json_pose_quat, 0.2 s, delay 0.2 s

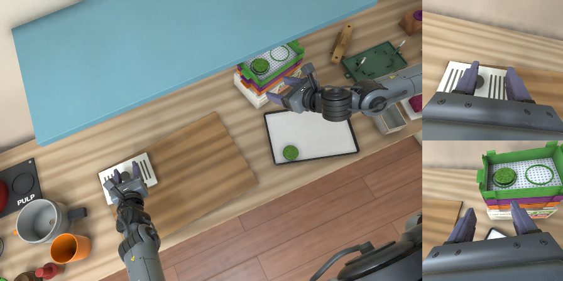R 514 66 174, 76 27 -59, 34 -94 0, 65. L 495 599 109, 87 1 -49, 1 -100 0, 50. Base. Camera 162 377 959, 34 -7 -94, -40 -91 -8
{"right": {"position": [0.514, 0.066, 0.174], "rotation": [0.077, -0.878, -0.152, -0.448], "gripper": 0.065}, "left": {"position": [0.495, 0.599, 0.109], "rotation": [0.003, -0.865, -0.002, -0.503], "gripper": 0.050}, "base": [0.000, 0.000, 0.000]}

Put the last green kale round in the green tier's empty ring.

{"right": {"position": [0.430, 0.073, 0.128], "rotation": [0.071, -0.878, -0.140, -0.452]}, "left": {"position": [0.488, 0.627, 0.095], "rotation": [-0.001, -0.862, 0.002, -0.507]}}
